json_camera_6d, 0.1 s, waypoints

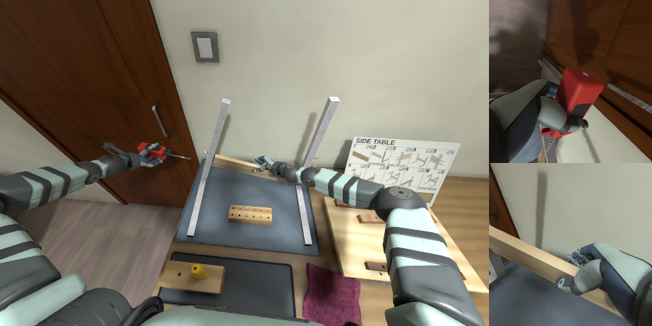R 44 20 753, -77 35 53, 9 -77 64, 27, tips 12 20 104, 19 60 105, 2 59 106, -11 60 103. L -376 -61 716, 51 -68 53, 8 -58 -81, 33, tips 11 -11 105, 22 -55 107, 3 -59 106, -11 -61 103. Base. Head 6 48. Camera 703, 0 -67 -74
{"right": {"position": [0.044, 0.020, 0.753], "rotation": [-0.630, -0.537, -0.561, 0.087, -0.767, 0.636], "gripper": 0.027, "thumb": [0.012, 0.020, 0.104], "index": [0.019, 0.060, 0.105], "middle": [0.002, 0.059, 0.106], "ring": [-0.011, 0.060, 0.103]}, "left": {"position": [-0.376, -0.061, 0.716], "rotation": [-0.857, -0.457, 0.237, 0.084, -0.578, -0.812], "gripper": 0.033, "thumb": [0.011, -0.011, 0.105], "index": [0.022, -0.055, 0.107], "middle": [0.003, -0.059, 0.106], "ring": [-0.011, -0.061, 0.103]}, "base": [0.000, 0.000, 0.000], "head": [0.097, 0.835]}

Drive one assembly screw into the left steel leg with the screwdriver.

{"right": {"position": [0.005, 0.007, 0.743], "rotation": [-0.630, -0.537, -0.560, 0.089, -0.767, 0.636], "gripper": 0.049, "thumb": [0.013, 0.007, 0.104], "index": [0.017, 0.070, 0.106], "middle": [0.004, 0.070, 0.106], "ring": [-0.011, 0.073, 0.102]}, "left": {"position": [-0.364, -0.059, 0.699], "rotation": [-0.853, -0.510, 0.109, 0.232, -0.559, -0.796], "gripper": 0.019, "thumb": [0.011, -0.029, 0.104], "index": [0.019, -0.041, 0.104], "middle": [0.003, -0.055, 0.105], "ring": [-0.010, -0.053, 0.102]}, "base": [0.001, 0.000, 0.000], "head": [0.097, 0.835]}
